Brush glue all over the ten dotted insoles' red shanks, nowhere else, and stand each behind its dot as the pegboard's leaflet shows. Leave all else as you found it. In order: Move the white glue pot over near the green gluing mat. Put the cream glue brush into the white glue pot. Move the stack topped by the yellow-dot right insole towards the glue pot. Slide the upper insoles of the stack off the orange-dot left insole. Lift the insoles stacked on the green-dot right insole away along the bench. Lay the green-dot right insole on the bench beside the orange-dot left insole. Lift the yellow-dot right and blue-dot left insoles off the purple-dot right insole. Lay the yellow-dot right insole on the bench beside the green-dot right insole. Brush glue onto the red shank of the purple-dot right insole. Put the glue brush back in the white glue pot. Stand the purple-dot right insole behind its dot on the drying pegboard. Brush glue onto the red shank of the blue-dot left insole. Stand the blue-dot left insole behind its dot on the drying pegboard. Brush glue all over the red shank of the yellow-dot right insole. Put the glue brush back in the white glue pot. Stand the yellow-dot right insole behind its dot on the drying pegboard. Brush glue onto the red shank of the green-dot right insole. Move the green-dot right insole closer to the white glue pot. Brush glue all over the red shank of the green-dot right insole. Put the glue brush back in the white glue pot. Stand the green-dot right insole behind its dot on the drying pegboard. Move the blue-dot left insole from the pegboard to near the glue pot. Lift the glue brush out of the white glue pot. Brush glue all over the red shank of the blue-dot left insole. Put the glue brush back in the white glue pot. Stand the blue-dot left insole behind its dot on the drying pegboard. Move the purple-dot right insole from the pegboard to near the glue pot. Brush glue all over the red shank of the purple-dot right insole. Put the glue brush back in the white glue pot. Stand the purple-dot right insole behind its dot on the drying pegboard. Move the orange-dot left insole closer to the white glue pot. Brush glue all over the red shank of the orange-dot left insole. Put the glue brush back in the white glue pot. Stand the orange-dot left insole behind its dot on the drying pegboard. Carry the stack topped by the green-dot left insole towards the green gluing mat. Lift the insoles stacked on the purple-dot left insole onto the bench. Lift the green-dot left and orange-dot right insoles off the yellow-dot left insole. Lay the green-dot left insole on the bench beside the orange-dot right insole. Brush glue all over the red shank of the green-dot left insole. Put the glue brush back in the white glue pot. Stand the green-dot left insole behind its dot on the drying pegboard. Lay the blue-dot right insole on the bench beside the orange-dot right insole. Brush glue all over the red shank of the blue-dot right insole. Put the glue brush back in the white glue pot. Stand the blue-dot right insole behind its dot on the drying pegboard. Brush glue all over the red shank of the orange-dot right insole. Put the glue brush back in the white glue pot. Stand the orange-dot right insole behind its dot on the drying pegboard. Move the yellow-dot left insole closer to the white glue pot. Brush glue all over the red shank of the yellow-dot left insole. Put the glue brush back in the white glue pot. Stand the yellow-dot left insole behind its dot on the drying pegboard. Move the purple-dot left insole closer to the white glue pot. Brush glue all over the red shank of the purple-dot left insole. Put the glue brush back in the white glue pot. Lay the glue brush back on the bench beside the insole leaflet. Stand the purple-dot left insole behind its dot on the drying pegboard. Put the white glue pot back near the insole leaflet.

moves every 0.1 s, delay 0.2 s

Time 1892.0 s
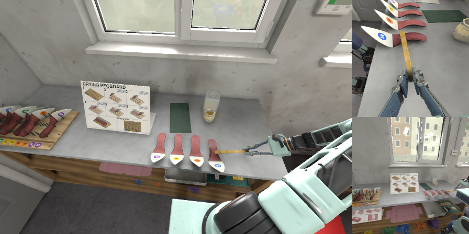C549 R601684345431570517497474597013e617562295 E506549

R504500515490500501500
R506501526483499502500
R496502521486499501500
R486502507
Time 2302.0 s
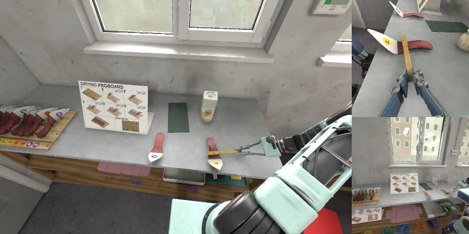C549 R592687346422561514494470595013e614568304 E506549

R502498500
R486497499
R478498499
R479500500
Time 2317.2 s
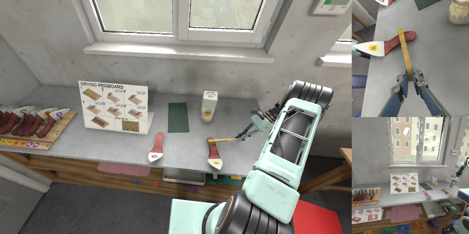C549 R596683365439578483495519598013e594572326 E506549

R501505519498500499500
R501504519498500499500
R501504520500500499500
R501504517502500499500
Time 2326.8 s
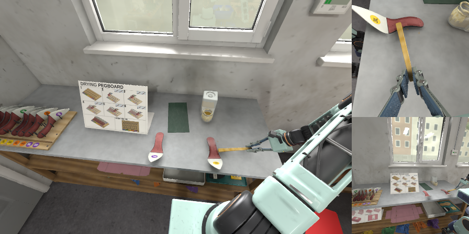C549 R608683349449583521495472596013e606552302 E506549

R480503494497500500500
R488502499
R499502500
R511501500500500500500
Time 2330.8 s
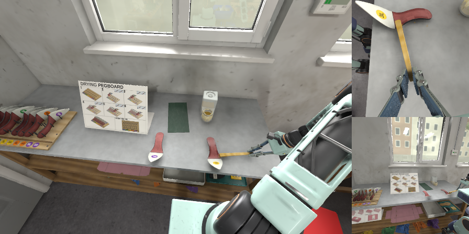C549 R609686343454588513495482598013e603550305 E506549

R477500500
R487502500500500500500
R499502500
R511501500500500500500
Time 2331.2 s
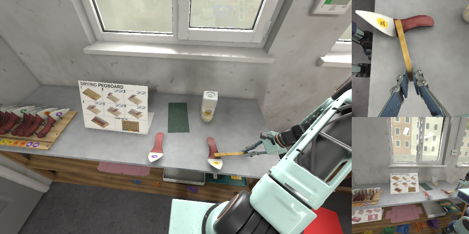C549 R600685343454588513495482598013e600547305 E506549

R518500500
R521500500500501499500
R520500500
R504498500500500499500
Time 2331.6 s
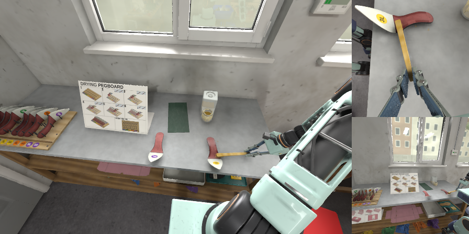C549 R604686343455588513495482598013e601548305 E506549

R486497500
R477498500
R477500500
R487502500
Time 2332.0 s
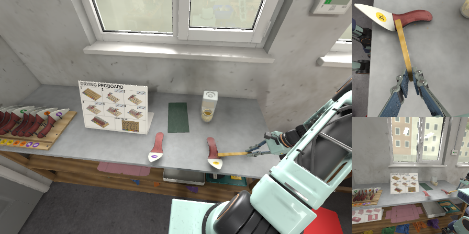C549 R605685343456589514495482598013e601547305 E506549

R499502500500500500500
R511502500
R519501500500500499500
R522500500
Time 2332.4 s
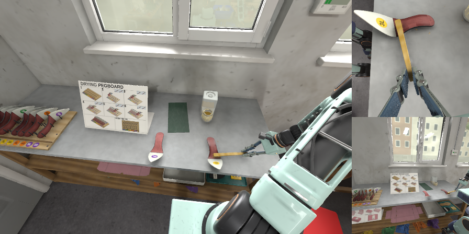C549 R601686343456589514495483598013e600546305 E506549

R519500500
R503498500
R486496500500500499500
R477497500
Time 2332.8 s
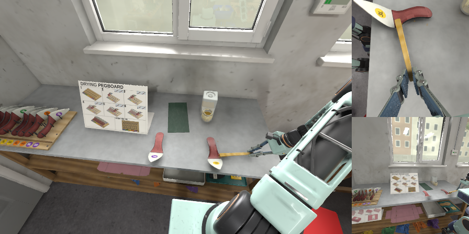C549 R609686343457589513495483598013e602549305 E506549

R477500499
R487502500
R499503500500500500500
R510502500
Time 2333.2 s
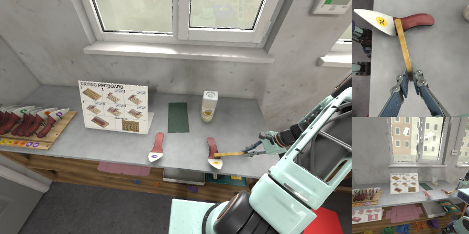C549 R600685343458590514495483598013e599545305 E506549

R519501500
R522500499500501499500
R519499500501501499500
R501492514503500499500
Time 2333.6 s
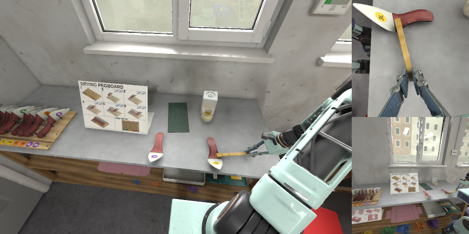C549 R606686343458590514495483598013e600546305 E506549

R482484531
R473486542489500499500e469500533
R475493544475500500500
R483498532478500499500
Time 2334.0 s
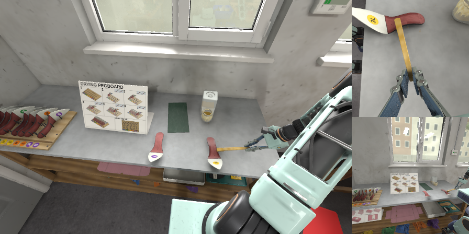C549 R604681352459590514495482598013e598545306 E506549

R492500512490500499500
R499499500
hold
R500501500501500500500
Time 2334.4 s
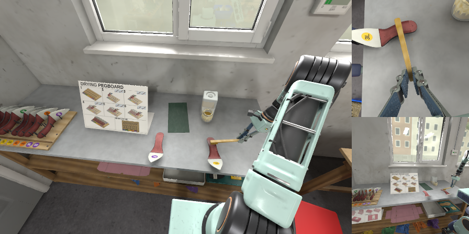C549 R598680362460591491495507600013e585553322 E506549

R506503488510500501500
R515506472523500501500
R514505468525500501500
R499502480515500500500
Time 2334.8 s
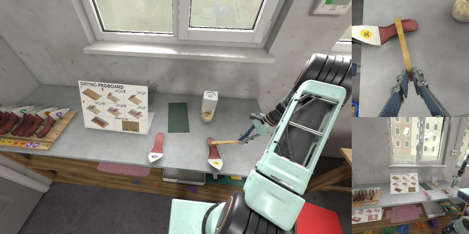C549 R600682358459591502495496600013e588550319 E506549

R489502495
R493503501
R502502500
R511501499
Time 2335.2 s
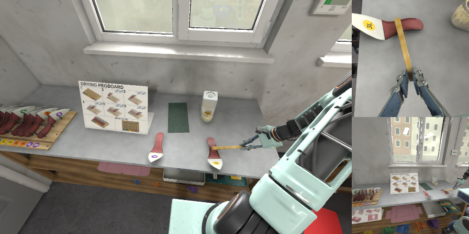C549 R599683352459589519495477597013e599544305 E506549

R515500500
R517500500
R512499500500500499500
R498498500
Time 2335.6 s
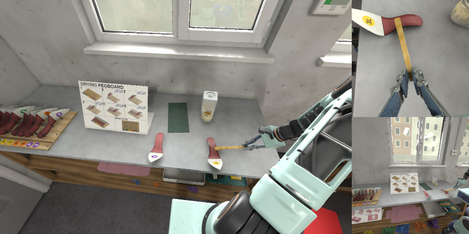C549 R604683352459589519495477597013e600546305 E506549

R486497500
R482499500
R484501500
R493502500
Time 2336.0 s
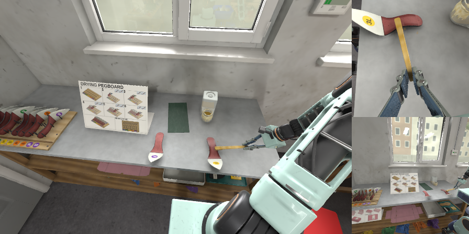C549 R602682352460590519495477597013e599545305 E506549

R503502500
R511501500500501499500
R515500500
R517500500
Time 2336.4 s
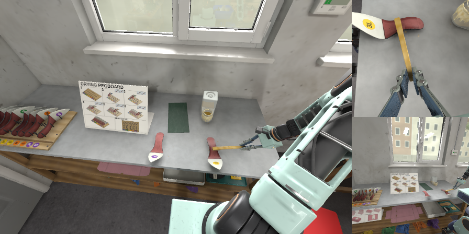C549 R600683351460590519495477597013e598544305 E506549

R512500500
R498498500
R486497500
R481498500
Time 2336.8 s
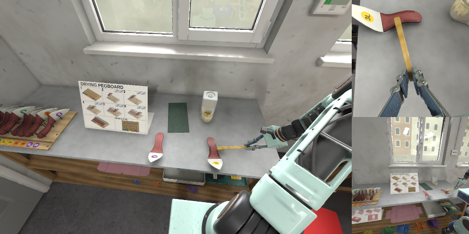C549 R606683352460590519495477597013e600546305 E506549

R484501500
R493502500
R502502500500500500500
R510501500
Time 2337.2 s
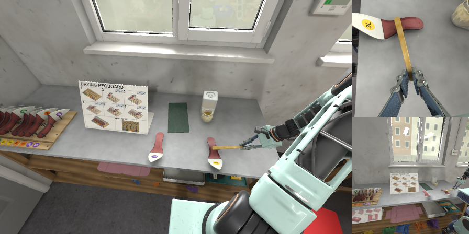C549 R599683351461590519495477597013e598543305 E506549

R515500499500500499500
R518500497
R512500503495500500500
R499496522483500500500e479514533
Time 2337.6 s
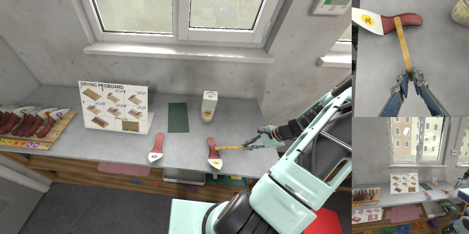C549 R604683351462590519495477597013e598544305 E506549

R488493539472500499500e463528554
R486493537473500497500
R492496519486500498500
hold
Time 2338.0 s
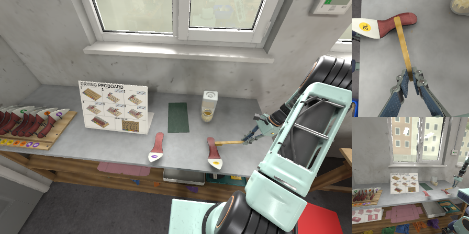C549 R603681362462592493495505600013e591551317 E506549

hold
R499500500500500500500
R499500501
hold
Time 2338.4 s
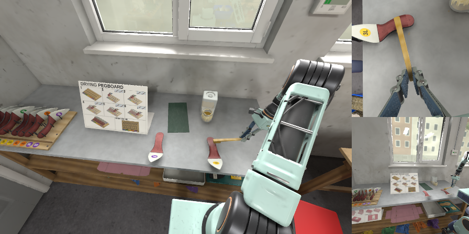C549 R602680364463592487495512599013e586556324 E506549

R497503509498500500500
R489508528493500500500
R482511534491500500500
R478508520
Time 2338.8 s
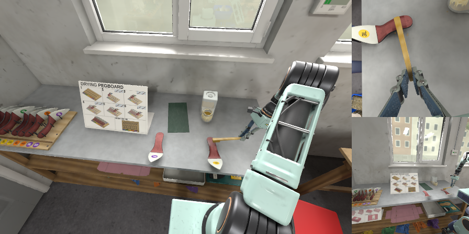C549 R601681368463592484495515599013e585558325 E506549

R482503504500500499500
R492501499
R504502500
R514501500500500500500
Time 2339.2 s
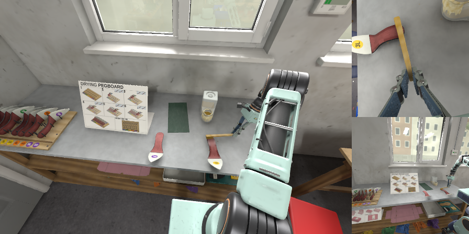C549 R593684375465591478495521598013e580566332 E506549

R520500500
R521500501500500499500
R513500500
R496497500
